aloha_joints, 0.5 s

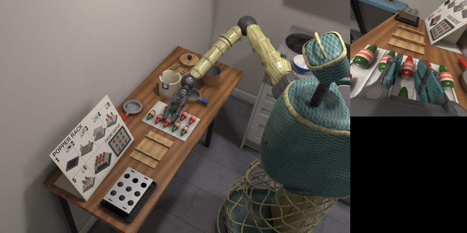R joints 113 77 41 122 -35 -15 107, 640 -272 45, 43 75 -50, 87 -49 0, 38. Torso joints 652. Base. Camera 716 1006 1464, -5 -67 -74, -100 1 6
[1.974, 1.350, 0.721, 2.127, -0.606, -0.261, 1.872, 0.34, 0.652, 0.000, 0.000, 0.000]

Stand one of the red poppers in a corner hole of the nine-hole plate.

[1.974, 1.350, 0.721, 2.127, -0.606, -0.261, 1.872, 0.27, 0.652, 0.000, 0.000, 0.000]
